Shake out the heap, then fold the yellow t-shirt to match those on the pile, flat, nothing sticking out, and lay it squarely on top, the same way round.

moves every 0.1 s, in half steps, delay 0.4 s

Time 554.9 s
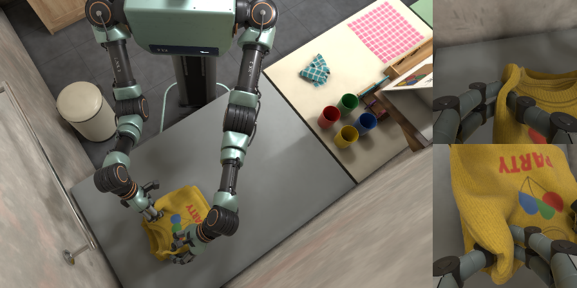C571 R456767284540587472537457418001t500492644i512510646m488511646e432754371 L472768252437570466460508591000t500507644i512491646m488492646e522731351

hold
hold
hold
hold
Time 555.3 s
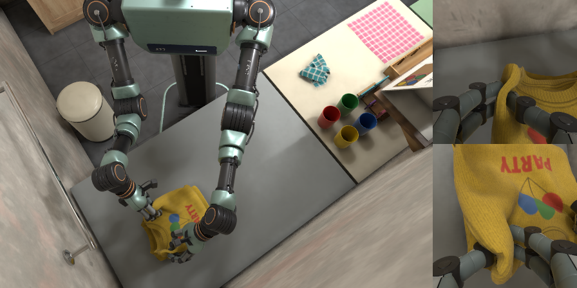C571 R455767285540587472537457418001t500492644i512510646m488511646e431754371 L471768253438570466460509591000t500507644i512491646m488492646e522731351

hold
hold
hold
hold
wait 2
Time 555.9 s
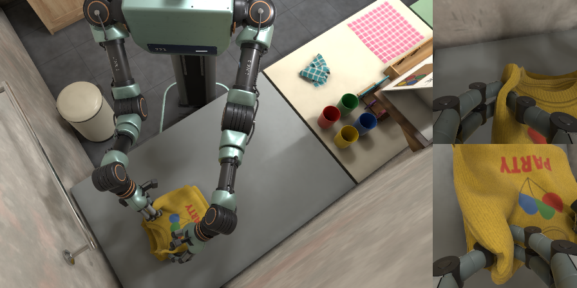C571 R455767285540587472537457418001t500492644i512510646m488511646e431754371 L471768253438570466460509591000t500507644i512491646m488492646e522731351

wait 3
R496502500498500502500 L498502502498498500500
R494506500498500504500 L494506502496498498500
R494510500498502504500 L492510502494498498500
R494510498498502504500 L492510500494498498500
R492510498496502504500 L494510500494496496500
R492508498496500504500 L494508500494496496500
R494508500498500504500 L492510502494496498500
